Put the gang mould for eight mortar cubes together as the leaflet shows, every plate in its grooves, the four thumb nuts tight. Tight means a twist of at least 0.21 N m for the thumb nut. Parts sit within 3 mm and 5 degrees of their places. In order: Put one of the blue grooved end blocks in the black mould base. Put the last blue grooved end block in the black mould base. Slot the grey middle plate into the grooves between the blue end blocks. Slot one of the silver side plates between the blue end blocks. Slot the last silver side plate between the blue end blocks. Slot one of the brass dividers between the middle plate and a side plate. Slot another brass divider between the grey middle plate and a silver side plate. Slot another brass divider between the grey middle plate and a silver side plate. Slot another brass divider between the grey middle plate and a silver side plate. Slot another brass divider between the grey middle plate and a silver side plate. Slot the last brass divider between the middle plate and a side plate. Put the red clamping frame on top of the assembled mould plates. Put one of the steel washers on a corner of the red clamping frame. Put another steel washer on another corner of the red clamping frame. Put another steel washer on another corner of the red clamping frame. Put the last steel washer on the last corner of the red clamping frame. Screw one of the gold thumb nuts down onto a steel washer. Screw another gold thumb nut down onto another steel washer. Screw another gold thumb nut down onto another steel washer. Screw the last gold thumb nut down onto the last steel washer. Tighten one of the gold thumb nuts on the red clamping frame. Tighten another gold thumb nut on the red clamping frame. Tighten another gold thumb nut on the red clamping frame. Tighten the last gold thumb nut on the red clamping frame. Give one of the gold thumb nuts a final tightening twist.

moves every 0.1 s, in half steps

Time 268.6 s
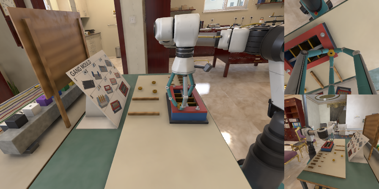C528 R535578373500600500412500452021t500482699i515507699m486508699e543523459

R503500499499640502500
R503500499499640502500
R503500499499640502500e507494513
R503500499498640499500
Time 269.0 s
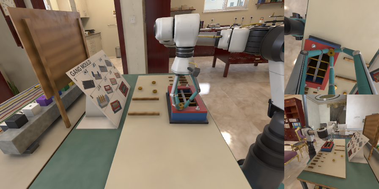C528 R535578374500600500404500530021t500482699i515507699m486508699e543522460

R503500499498640499500
R503500499500640500500
R504500497500640500500
R504500497500640500500t499523492i483485492m520479490e505490507
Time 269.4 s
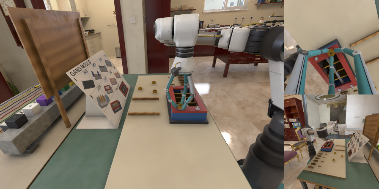C528 R535578374500600500455500589021t500482699i515506699m487507699e544521460

R504500497500640500500
R504500497500640500500
R504500497500638500500
R504500497500638500500
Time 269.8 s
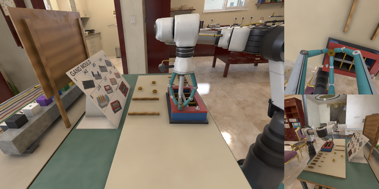C528 R536578374500600500543500590021t500482699i515507699m487507699e544520461

R502500497502638501500e503490506
R502500497502640501500
R502500497502640501500
R502500497500638500500
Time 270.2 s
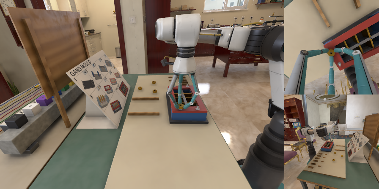C528 R536578374500600500595500531021t500482699i515506699m487507699e544518461

R502500497500638500500
R502500497500638500500i483486492m519478489e503490506
R502500497500638500500
R501500498500638500500
